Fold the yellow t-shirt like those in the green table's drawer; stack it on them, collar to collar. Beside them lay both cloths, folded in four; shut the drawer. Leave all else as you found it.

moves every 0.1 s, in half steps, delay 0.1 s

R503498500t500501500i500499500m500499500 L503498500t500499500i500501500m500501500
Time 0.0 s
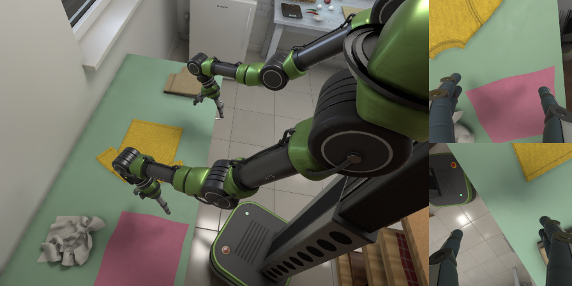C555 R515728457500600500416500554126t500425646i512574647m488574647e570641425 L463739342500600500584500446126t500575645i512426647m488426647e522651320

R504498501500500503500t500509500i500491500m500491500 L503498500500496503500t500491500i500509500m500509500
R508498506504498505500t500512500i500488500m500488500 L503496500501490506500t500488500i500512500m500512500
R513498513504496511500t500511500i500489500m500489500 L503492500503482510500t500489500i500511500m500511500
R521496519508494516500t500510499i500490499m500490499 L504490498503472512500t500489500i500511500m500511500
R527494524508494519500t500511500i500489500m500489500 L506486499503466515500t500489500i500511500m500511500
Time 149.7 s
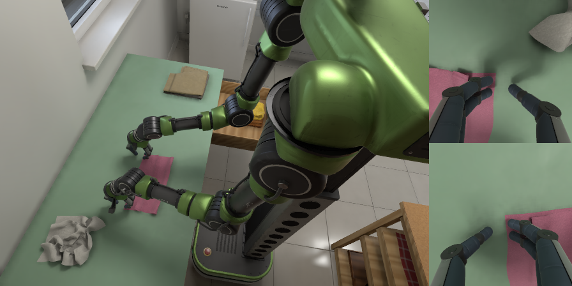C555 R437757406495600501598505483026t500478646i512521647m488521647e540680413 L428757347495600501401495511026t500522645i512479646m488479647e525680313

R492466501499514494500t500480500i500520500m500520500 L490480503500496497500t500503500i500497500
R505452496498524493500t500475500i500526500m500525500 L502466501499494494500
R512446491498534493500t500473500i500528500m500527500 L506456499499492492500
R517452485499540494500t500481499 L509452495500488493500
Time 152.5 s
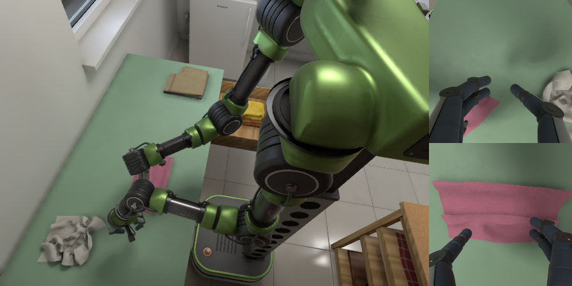C555 R452747374500600500499500400099t500441645i512557647m488557647e527675398 L447736315500600501410500455033t500526645i512476647m488475647e547681304

hold
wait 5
R508502499t500492500i500508500m500509500
R517506498500502500500t500490500i500510500m500510500
R525514494498504499500
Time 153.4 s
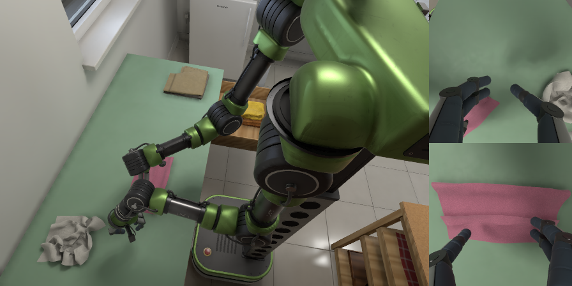C555 R453747374500600500498500400111t500436645i512563647m488563647e527675398 L447736315500600500410500455033t500526645i512476647m488475647e547681304

R530518493
R533524493497504500500
R533526493499504502500
R529530495
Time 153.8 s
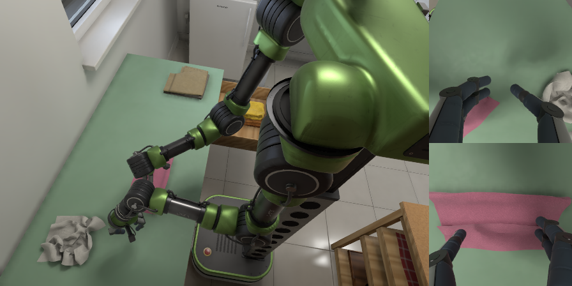C555 R458751373500600499496499400118t500431645i512567647m488567647e530676399 L447736315500600500410500455033t500526645i512476647m488475647e547681304

R522532497
R518534499
R516532499
R513526500
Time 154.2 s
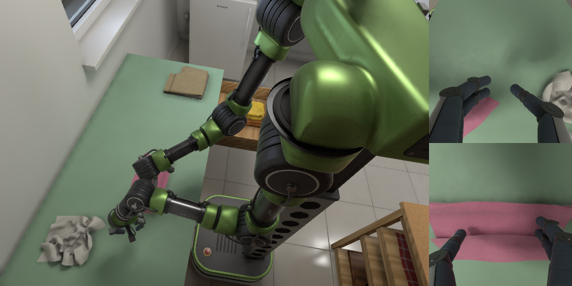C555 R461756372500600499495499400118t500431645i512567647m488567647e531677399 L447736315500600500410500455033t500526645i512476647m488475647e547681304

R508520499
R500512500
R493506502
R483500502
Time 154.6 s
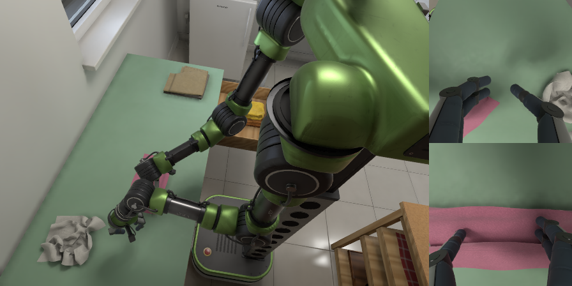C555 R461759372500600499495499400118t500431645i512567647m488567647e531676398 L447736315500600500410500455033t500526645i512476647m488475647e547681304

R476498505
R474498505
R472500506
R471498505
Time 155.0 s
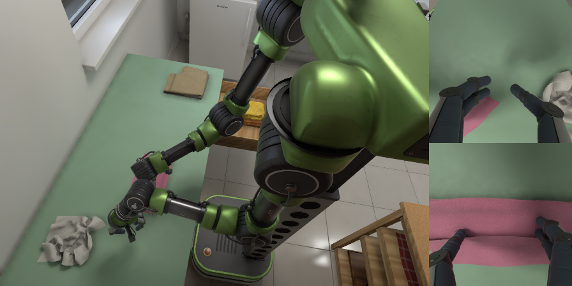C555 R457759373500600499495499400118t500431645i512567647m488567647e527675397 L447736315500600500410500455033t500526645i512476647m488475647e547681304

R468498506
R471498505
R469498504
R471500505
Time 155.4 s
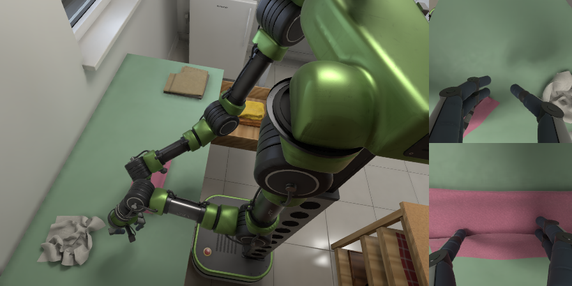C555 R452759374500600499495499400118t500431645i512567647m488567647e522673396 L447736315500600500410500455033t500526645i512476647m488475647e547681304

R468498506
R470498507
R471498505
R471498505
